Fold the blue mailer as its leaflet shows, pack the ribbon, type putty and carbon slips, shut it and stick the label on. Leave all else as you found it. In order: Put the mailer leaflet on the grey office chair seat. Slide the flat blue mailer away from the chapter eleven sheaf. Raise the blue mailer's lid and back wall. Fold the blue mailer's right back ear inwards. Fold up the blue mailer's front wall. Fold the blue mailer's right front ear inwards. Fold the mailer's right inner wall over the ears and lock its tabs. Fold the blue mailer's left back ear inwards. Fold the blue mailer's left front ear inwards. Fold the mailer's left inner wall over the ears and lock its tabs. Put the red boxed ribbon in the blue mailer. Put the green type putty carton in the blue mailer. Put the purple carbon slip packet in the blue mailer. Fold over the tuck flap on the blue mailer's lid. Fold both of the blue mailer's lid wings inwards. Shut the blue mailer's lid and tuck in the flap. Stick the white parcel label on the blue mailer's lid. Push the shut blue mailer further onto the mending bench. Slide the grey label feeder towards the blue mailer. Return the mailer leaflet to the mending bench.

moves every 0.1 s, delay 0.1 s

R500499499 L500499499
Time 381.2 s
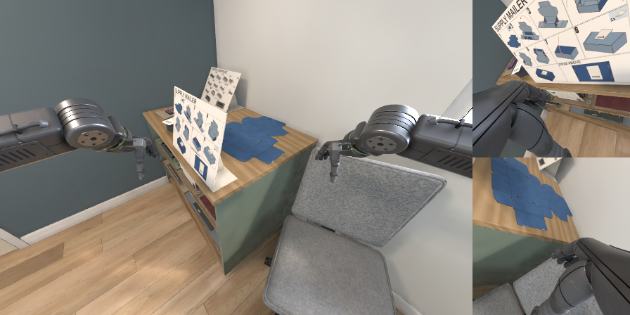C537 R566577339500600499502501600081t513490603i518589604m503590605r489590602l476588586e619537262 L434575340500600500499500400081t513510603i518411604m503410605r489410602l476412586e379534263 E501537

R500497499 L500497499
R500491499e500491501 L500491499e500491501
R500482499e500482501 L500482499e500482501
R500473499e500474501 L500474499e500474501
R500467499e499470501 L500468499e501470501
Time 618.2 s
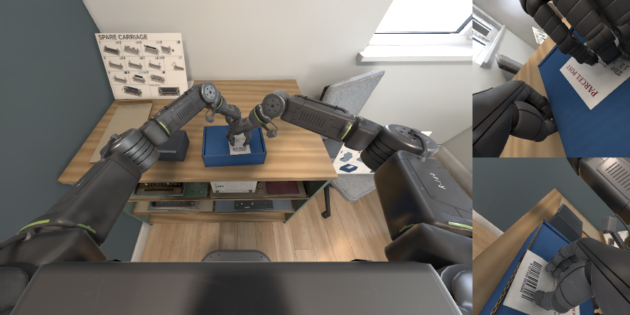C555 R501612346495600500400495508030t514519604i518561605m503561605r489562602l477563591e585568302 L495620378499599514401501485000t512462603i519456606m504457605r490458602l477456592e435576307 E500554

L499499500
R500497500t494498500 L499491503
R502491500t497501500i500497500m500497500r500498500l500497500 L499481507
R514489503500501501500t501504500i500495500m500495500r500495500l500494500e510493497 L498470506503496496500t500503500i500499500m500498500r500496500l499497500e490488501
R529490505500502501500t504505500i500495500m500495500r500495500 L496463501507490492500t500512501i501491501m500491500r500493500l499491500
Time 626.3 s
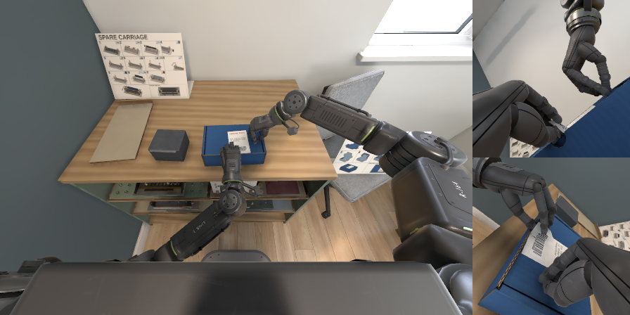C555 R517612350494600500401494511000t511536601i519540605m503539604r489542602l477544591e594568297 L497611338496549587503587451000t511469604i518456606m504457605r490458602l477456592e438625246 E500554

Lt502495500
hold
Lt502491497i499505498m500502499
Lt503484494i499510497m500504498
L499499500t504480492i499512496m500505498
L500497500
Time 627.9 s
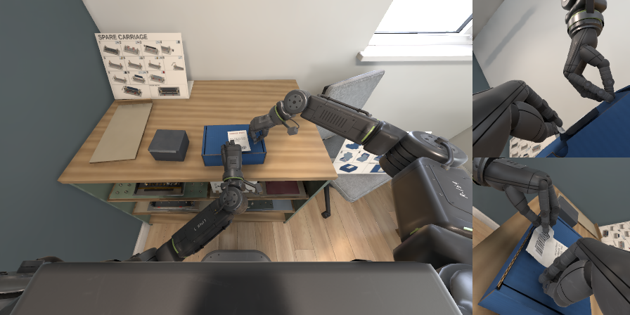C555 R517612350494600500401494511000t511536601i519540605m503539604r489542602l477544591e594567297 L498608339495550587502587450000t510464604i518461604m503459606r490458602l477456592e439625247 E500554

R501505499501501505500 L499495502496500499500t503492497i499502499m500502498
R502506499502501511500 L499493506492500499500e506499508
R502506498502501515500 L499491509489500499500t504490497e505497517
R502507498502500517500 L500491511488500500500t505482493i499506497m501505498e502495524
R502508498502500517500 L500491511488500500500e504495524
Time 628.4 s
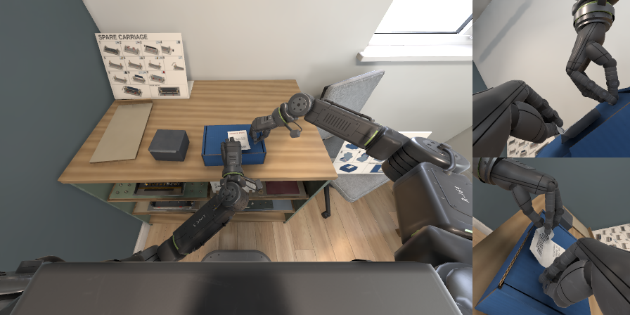C555 R517612350481598503402481512000t512536601i519540605m503539603r489542602l477544591e597572293 L497607342496557582503582443000t509465604i518462604m503458605r490458602l477456592e441624251 E500554

R502508498501500516500 L500490511488500499500
R502508498501500511500i499500500 L500488509490500499500i498505498
Rt501513495i498492497m499500502 L500486509493500499500
R499508498t504526486i497484492m500496499 L499486508494500500500t505484493
Rt506532480i497480489m501493497 L499487508495500500500t505488496i500502499m500504498
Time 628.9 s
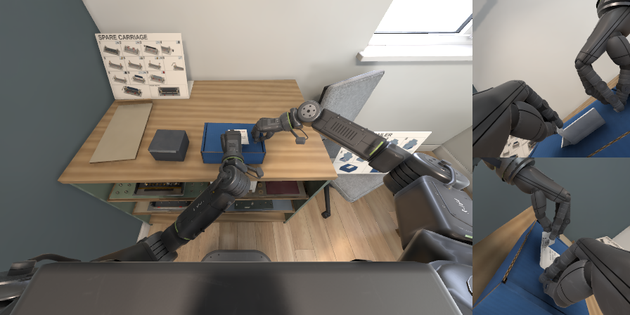C555 R518612350464593505407464511000t511539600i519540605m502540603r489542602l477544591e599577289 L497603346496569572504573431000t508462603i517462604m503457606r490458602l477456592e444623259 E500554

hold
Rt506526482i498481489 Lt505489496i500503499
Rt505526482 L500500501m501506497
Ri498482489 Lt505492497m501505497
L500500500t505497499i500499500m501504498
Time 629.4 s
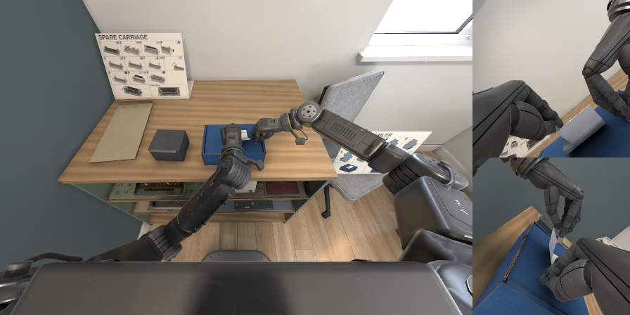C555 R518613351464593505408464511000t513543600i518539604m506540603r489542602l477544591e599577289 L497601348496572569503570428000t508461603i518462604m502456606r490458602l477456592e446622261 E500554

Rt503521487i498485493m498494498
Rt501513492i499490496m497496500 L500497502t505495499i499500500
Rt500505496i500494498m498498501 L500493506499500500500
Rt501496500i503499500m500501502 L499489511498500500500t505492497i500501499
Rt501492502i505502501m500502503 L499487513
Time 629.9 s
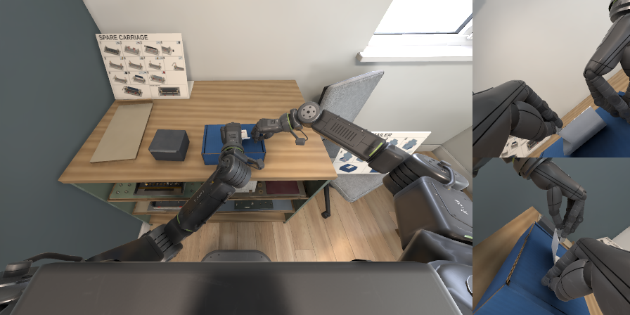C554 R518613350464593505408464511000t510544599i517539604m502540603r489542602l477544591e599577290 L497599349496572569503569428000t508462604i517462604m503456606r490458602l477456592e447621264 E500554

Rt499493501 L499487513498499500500t506490496i500503499m501506497
L500486512498499499500t506485493i499506497m501507496
Rt498495501m499503503 L500485511
Rt498495501i501502501 L500484511
L498486512
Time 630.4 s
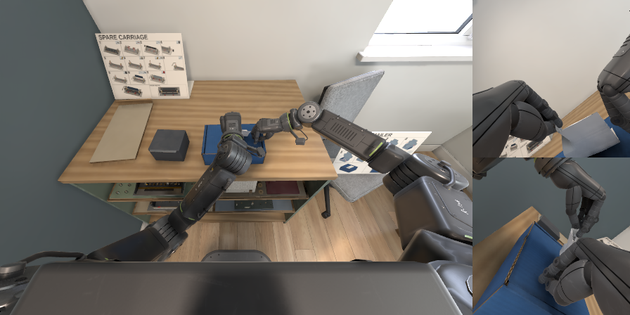C554 R518613350464593505408463511000t512541598i520540605m503539603r489542602l477544591e599577289 L497593354497574567504567426000t508460602i517462604m503456606r490458602l477456592e450619269 E500554

Ri501502501 L498486513
Rt497495501 L499486512
Ri501503501 L499486511e501491515
L499485509
Rm500503503 L499484506
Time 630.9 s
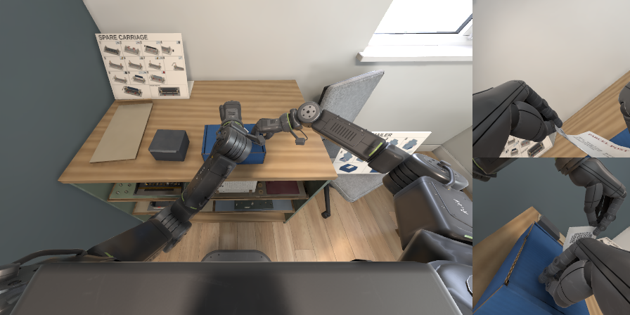C555 R517613350464593505408463511000t512540598i521541605m503539603r489542602l477544591e599577289 L497587359496574567504567426000t508460602i517462604m503456606r490458602l477456592e452615275 E500554

L499486503
hold
L500496500
Rm500502502
hold
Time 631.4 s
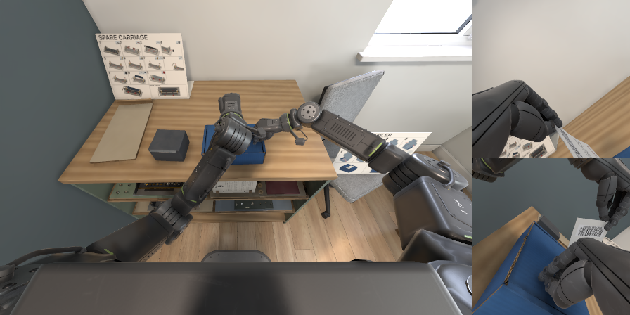C555 R518613350464593505408463511000t512539598i521542606m503539603r489542602l477544591e599577289 L497583360496574567504567426000t508460602i517462604m503456606r490458602l477456592e453614277 E500554

hold
Ri500499500 L500493500e496496508
L500487500501500499500e497494511
L499486499505498495500
R500505499 L499489499510496489500
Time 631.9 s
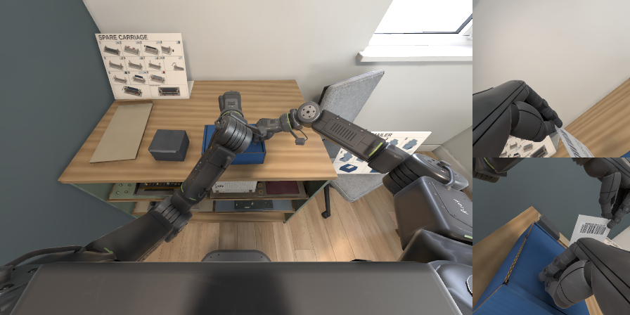C555 R518613350464593505408463511000t512539598i521542605m503539603r489542602l477544591e599577289 L497580360497574568505568427000t508460602i517462604m503456606r490458602l477456592e452612280 E500554

R500499499 L500495499514495485500
R501491500499501499500t497498501e502491502 L502500500516494484500e498509485
R505482504498506497500t496493502i500503501m499506503r500504500l499504501 L503505500516494483500
R510474510498511494500t496485503i500511502m499512502r500510500l499510501 L502508499516494483500e499508484
R512474517497515492500t496479503i501515503m499520503r500514500l500512500 L502509497516494483500e502508484
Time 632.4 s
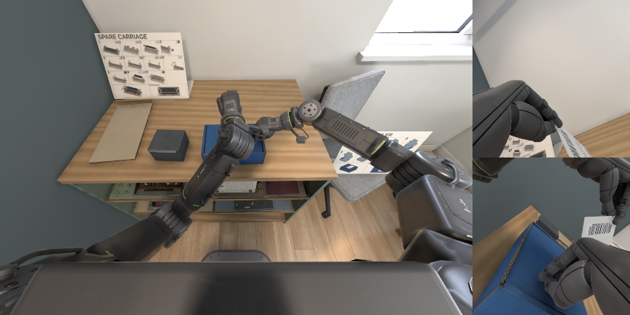C555 R519609351466594505407466515000t512537598i521543606m503541605r489544602l476546592e601572289 L498579360505558581527578443000t508460602i517462604m503456606r490458602l477456592e452616272 E500554

R512478524497516491500t499484502i499514501m501514500r501509500l501512500 L501510498516494483500e498505491
R511483529497516491500t501492502i500511501m501508500r500508500l500508499 L502511499516494483500e496502497
R510486533497516491500t502497502i499508500r500505500l500505500 L501510500515494484500e498500499
R509489534498517491500i499507500m500501500 L500507499511496489500
R508490532498516492500t502501501i499506499 L500503499506498494500
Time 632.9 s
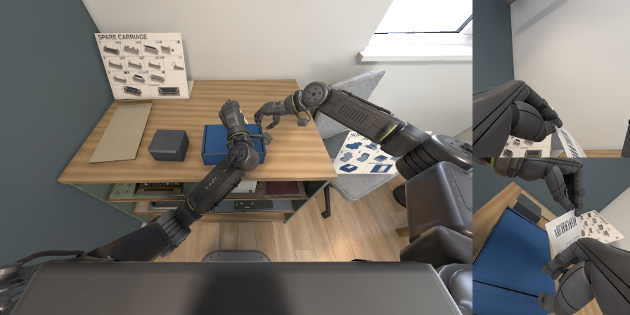C555 R525602363480598506410479538026t510518603i520557608m503558606r489558602l476561592e598563294 L499583361509536593550579465000t508460602i517462604m503456606r490458602l477456592e451618270 E500554

R505494522499511494500i499505499
Rt501501501i499504499 L499499499
Ri500504499
Ri500504499
R499499499t501501501i500504498
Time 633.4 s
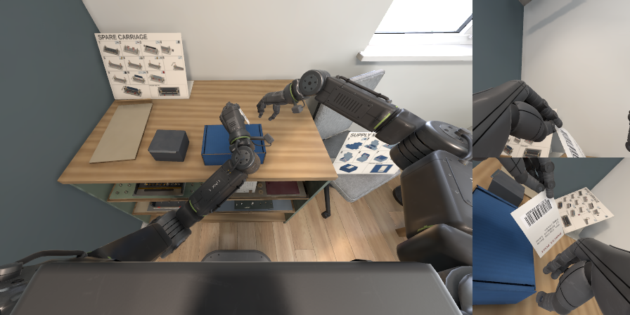C555 R527600370487599507414486549026t511519604i518558609m503559606r489559602l476561592e596561297 L499583361509532594553578468000t508460602i517462604m503456606r490458602l477456592e452618269 E500554

hold
hold
Rt501500500i500499498
R498499499 L498500499
hold
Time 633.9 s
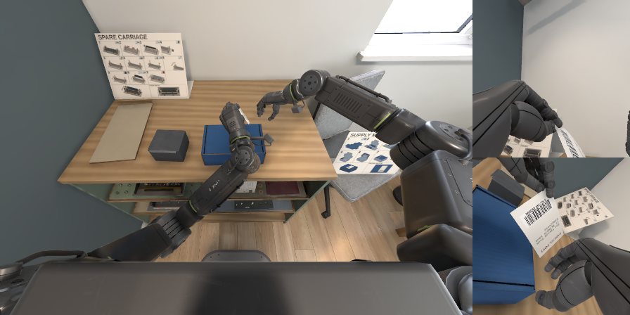C555 R527600370487599507414486549026t513520605i518559606m503559606r489559602l476561592e596561297 L499583361509533594553578468000t508460602i517462604m503456606r490458602l477456592e452618269 E500554

hold
hold
hold
B499497503
B498489511
L500499498 B496476523
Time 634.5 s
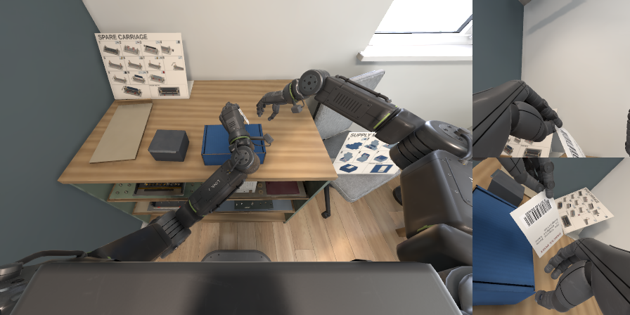C555 R527600370488599507414486549026t513520605i518559605m503559606r489559602l476561592e597561297 L499583361509533594553578468000t508460602i517462604m503456606r490458602l477456592e453618269 E500554

R502500498 L502499498 B494464535
B492454544
B492447551
B492442555
B491441557
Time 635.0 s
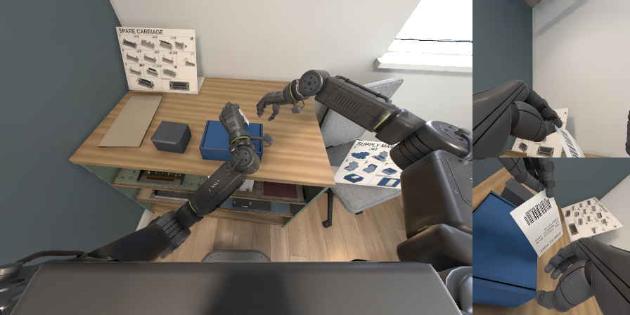C555 R526600370487599507414486549026t513520605i518559605m503559606r489559602l476561592e597561299 L499583361509532594553578468000t508460602i517462604m503456606r490458602l477456592e454618268 E500554

B491443555
B492447551
B493454544
B494464535
B496476524
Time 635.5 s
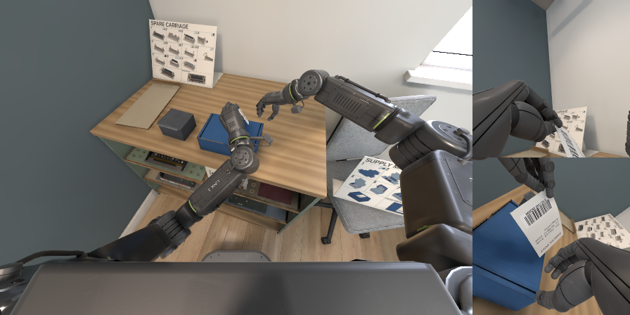C555 R526600370487599507414485549026t513520605i518559605m503559606r489559602l476561592e595561298 L498583361509533594553578468000t508460602i517462604m503456606r490458602l477456592e451618269 E500554

B498488512
hold
hold
hold
hold
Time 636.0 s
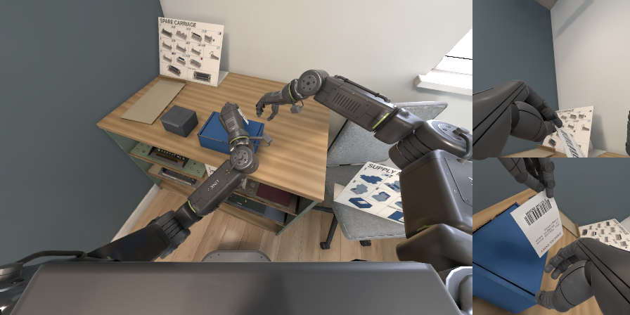C555 R526600370488599507414486549026t513520605i518559605m503559606r489559602l476561592e596561297 L499583361509533594553578468000t508460602i517462604m503456606r490458602l477456592e452618269 E500554

L504505500
L506511502
L504516502
R498499499 L501516500
L495515497
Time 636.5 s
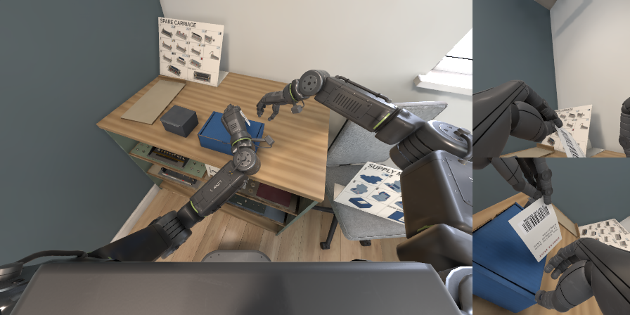C555 R526600370487599507414486549026t513520605i518559605m503559606r489559602l476561592e596561297 L500587361509532594553578468000t508460602i517462604m503456606r490458602l477456592e452618269 E500554

L489514496
L486514495t506486494
L485513495t505491497i500503499m501506497
L486514495
R498500499 L487515495i500504499
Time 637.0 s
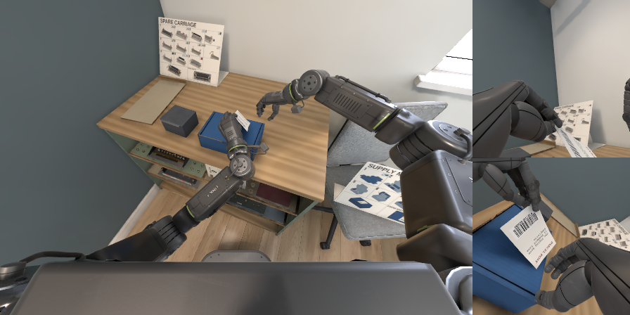C555 R526600370487599507414486549026t513520605i518559605m503559606r489559602l476561592e596561297 L496594360509533594553578468000t508460603i517461604m503456606r490458602l477456592e447620265 E500554

R490503499499500498500 L487516495
R481507500499500497500 L488517495t505490496
R474509501498501496500 L489517496t505492497i500503498
R471510502498501496500 L490518497
R471510501498501496500 L492519497t505490496i499504498
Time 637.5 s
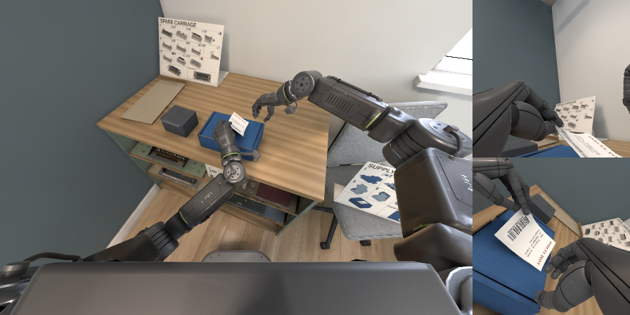C555 R520602370491599505414489550026t513520605i518559605m503559606r489559602l476561592e590561301 L491601358509532594553578468000t509461603i518462604m503456606r490458602l477456592e442622262 E500554

R473509501498500496500 L494518497t505488495i499505498m501507497
R481506500499500497500 L497512498
hold
R497500499 L499502499t505488495
hold
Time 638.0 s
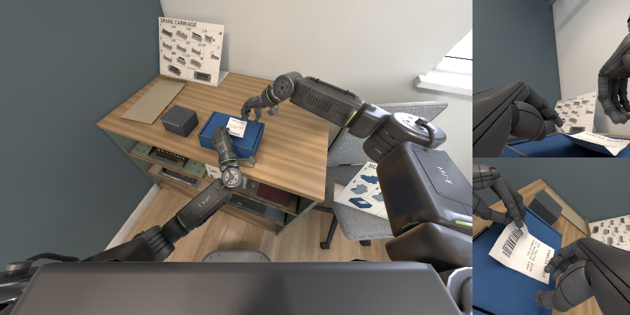C555 R512606371495600503414495550026t513520605i518559605m503559606r489559602l477561592e584562304 L490607358509532594553578468000t509460603i518461604m503456607r490458602l477456592e441622260 E500554

Li499506497
Lt505487494
L499497499500503500500
L499494500500506500500
L499494500500508499500
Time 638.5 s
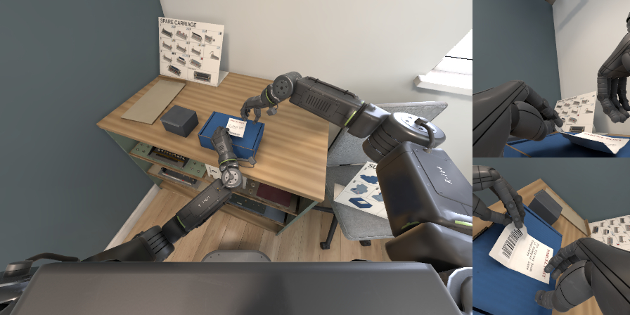C555 R512606371495600503414494550026t513520605i518559605m503559606r489559602l476561592e584562304 L489607358511533594553578467000t509460602i518461604m503455607r490458602l477456592e439622260 E500554

L498497500501508498500
L499501500501507498500
L498504501501506497500e489497503
Le492498504
L499502500
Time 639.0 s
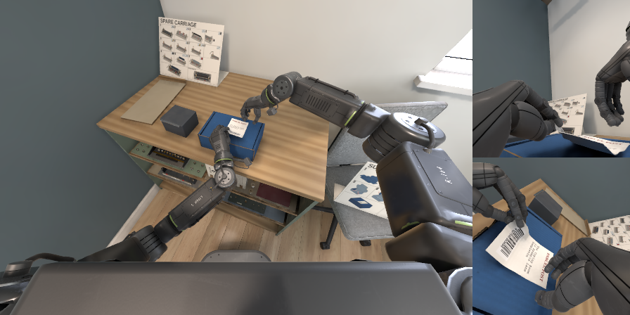C555 R512606371495600503414494550026t513520605i518559605m503559606r489559602l477561592e584562304 L489607358521531592551577462000t509460602i518461604m503455607r490458602l477456592e434621260 E500554

hold
hold
hold
hold
L500499499
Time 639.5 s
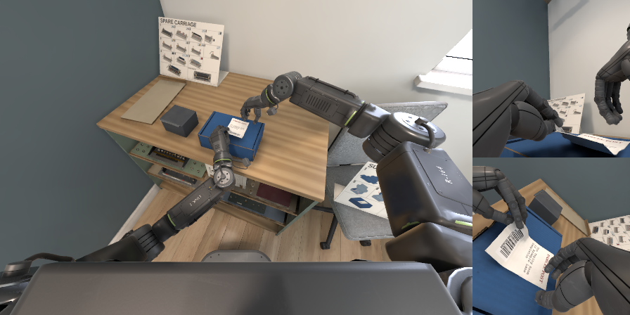C555 R512606371495600503414494550026t513520605i518559605m503559606r489559602l477561592e584562304 L489607358522531592551577462000t509460602i518461604m503455607r490458602l477456592e434621261 E500554

hold
hold
R491502498 L500499499
R482505498
R476507497e484500507
R476508497
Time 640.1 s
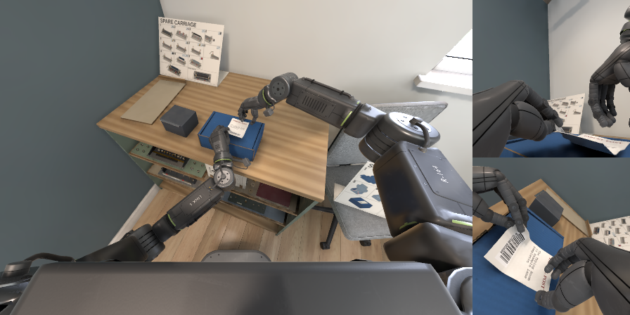C555 R507607371495600503414495550026t513520605i518559605m503559606r489559602l476561592e581562305 L489607358522531592551577462000t509460602i518461604m503455607r490458602l477456592e434621261 E500554

R483511498
R492515498
R497515499
R500513499
hold
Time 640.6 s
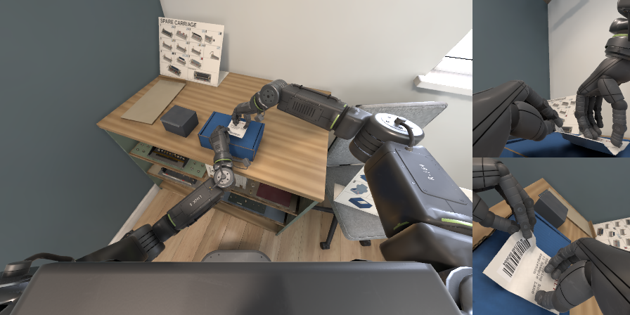C555 R503612371495600503414494550026t513520604i518559605m503559606r489559602l477561592e578564306 L489607359522531592551577462000t509460602i518462604m503455607r490458602l477456592e434621261 E500554

R500508499
R500501499i499500500m500500499
R498494500
R490492504
R482492507
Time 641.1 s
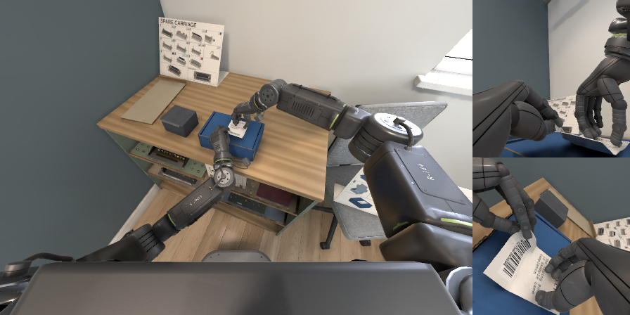C555 R502611371496600503414495550026t513520604i517559605m503559605r489559602l477561592e577563306 L489607359522531592551577462000t509460602i518462604m503455607r490458602l477456592e434621261 E500554

R484499505
R491507503m500500501
R497511500
R500511499
R500509499i501500500
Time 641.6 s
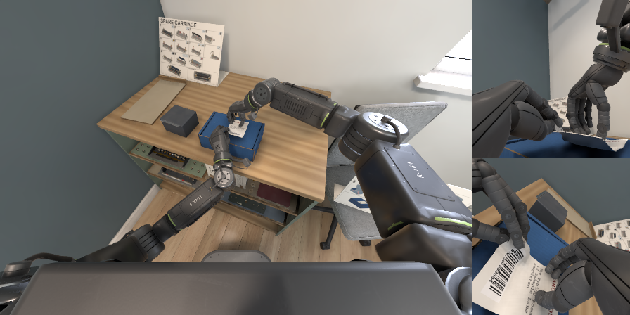C555 R498612373495600503414494550026t513520604i517559605m503559606r489559602l477561592e572564308 L489607359522531592551577462000t509460602i518462604m503455607r490458602l477456592e434621261 E500554

R500509499
hold
hold
Rt500499501 Lt505490496i499504499m500506497r500498500l500499500
Rt500498501 Lt504502500i500494501m500497499r500492500l499493500
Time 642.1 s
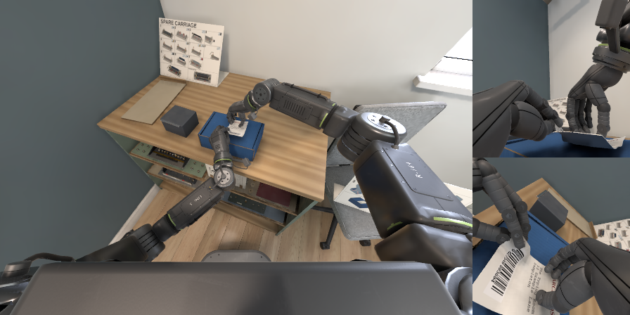C554 R498612374496600503414495550026t512521604i518559605m503559606r489559602l477561592e572565309 L489607359522531592551577462000t509460602i518461604m503455607r490457602l477456592e434621262 E500554

Lt504517502i501481503m500488499r500485501l499485500
Lt504521502i501481502m500486499r500484500l500484500
Lt504522501i500483500m500488499r500490499l502492500
Lt503519501i499492499r500495499l501495500
Rt501498501 Lt503515500
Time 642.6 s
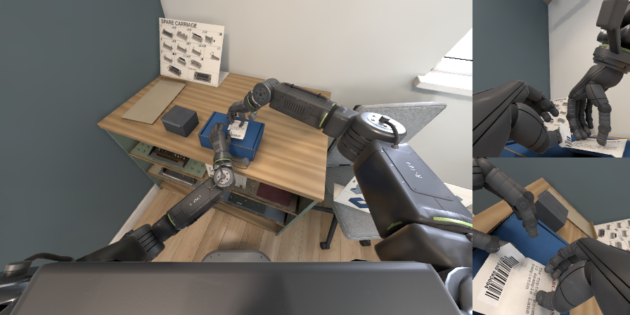C554 R498612374496600503414495550026t512520604i518559605m503559606r489559602l477561592e572565309 L489607359523531592551577462027t512480604i518441605m503440605r489440602l477440592e434621262 E500554

Lt502511500i500499500
L501500499t503507500
L500498495t504504501
L500497492t504501501
L499496489t504501501
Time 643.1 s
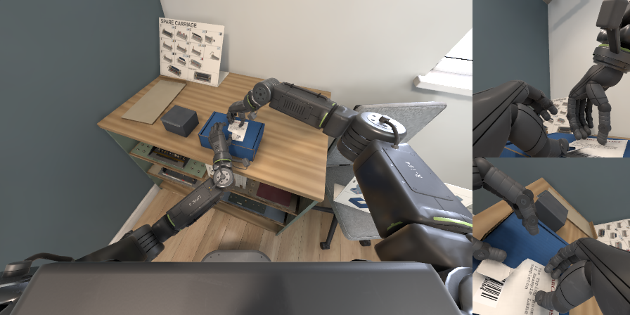C555 R498612373496600503414495550027t513519604i518559605m503559606r489559602l477561592e572564309 L489606358522531592551577462034t513486604i518440605m503439605r489439602l477438592e434621261 E500554

Rt500499501 L498494486t503501501
L497493484t502501501
Rt497499501 L496492484t499497500
L496491487t498495500
Rt497498501 L497492490498502503500t498494500i500505500m500504501r500505500l500504500
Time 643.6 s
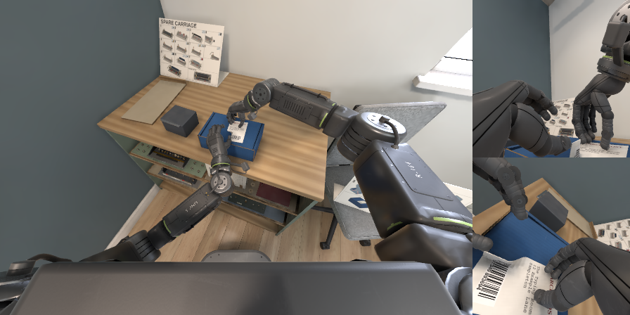C554 R498612374496600503414495550026t515520605i518559605m503559606r489559602l477561592e572564309 L488603352522531592551577462032t514484605i518440605m503439605r489439602l477438592e431622257 E500554

L498492495495506508500t499494500
L498493499492509512500t499494500i500505500m500505500r500505500
Rt496498501 L499492501490511515500t499494500i500506500m500506500r500505500l500505499
Rt496498500 L500493501489512516500t500495500i500505500m500506500r500505500l500506499
L501493502489512516500t500494500i500506500m500506500r500505500l500505500
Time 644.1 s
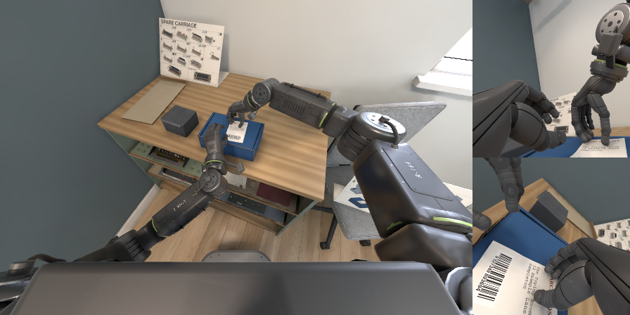C554 R498612374496600503414495550026t514520605i518559605m503559606r489559602l477561592e572564309 L487601351527546585532579447015t513475605i518448606m503447606r489447602l477445591e424620259 E500554

Rt495498500 L502494503490512516500t500494500i500506500m500506500r500505500l500505500e474482523
L503497503490512516500t500494500i500506500m500506500r500505500l500505500
Rt495499500 L503500503489512516500t500494500i500506500m500506500r500505500l500505500
L503501504489512516500t500494499i500505499m500506499r500505500l500505500
Rt495499500 L503502504489512516500t500495498m501503499r500504500l500505500
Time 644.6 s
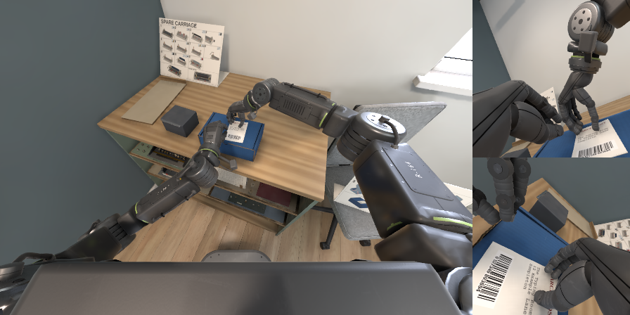C554 R498612374496600503414495550027t514519605i518559605m503559606r489559602l477561592e572564309 L489600352527565571503574432000t513467605i518456606m503456606r489455602l477453592e414611269 E500554

L503502504489512516500t502482493i499510496m501505497r500503500
Rt494499500 L503503503489512516500t504470484i498517492m501508496
L503503503489512516500t503478489i498514494m500506497
Rt494500500 L502503502491509513500t502489495i499509496m500503498
L501501502495506508500t501500500i499503499m500501500
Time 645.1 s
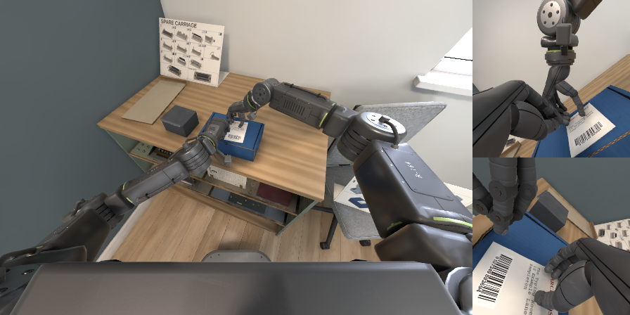C554 R498612373496600503414495550027t513519605i518559605m503559606r489559602l477561592e572564309 L490602352521580556475560424000t512459602i520459605m503459604r489458602l477456592e408601279 E500554

L501500501t500503501i498501500m500500501
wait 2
Lt501499499m500501499
hold
Rt494500500
L501501501i500502499
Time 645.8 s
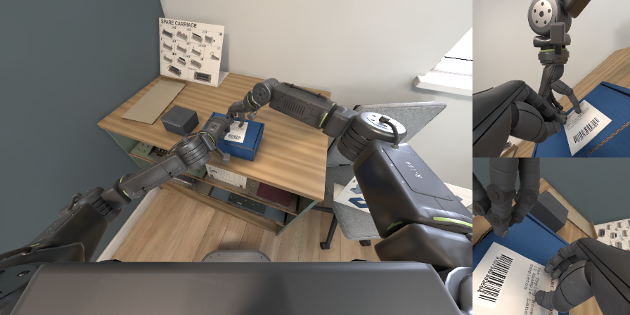C554 R498612373496600503414495550027t513520605i518559605m503559606r489559602l477561592e572564309 L490602352520582554471558424000t512463603i518458606m503459605r489458602l477456592e408600280 E500554

L501502502
L501502502t500499499
hold
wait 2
L505505514
L510510527t500499499i501499500e514498513
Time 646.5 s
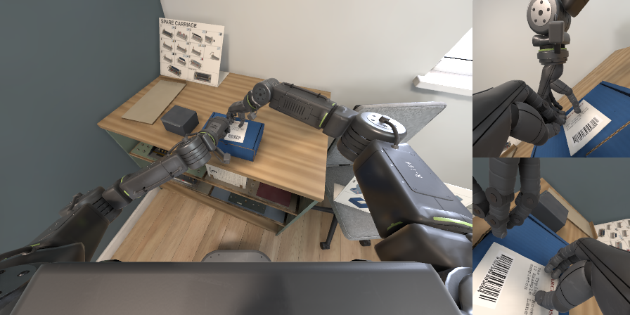C554 R498612373496600503414495550027t513520605i518559605m503559606r489559602l477561592e572564309 L490602353520582554471558424000t511464603i518459605m503459605r489458602l477456592e409600281 E500554

L512518534
L511523531
L507523521
L504519510
L501514503
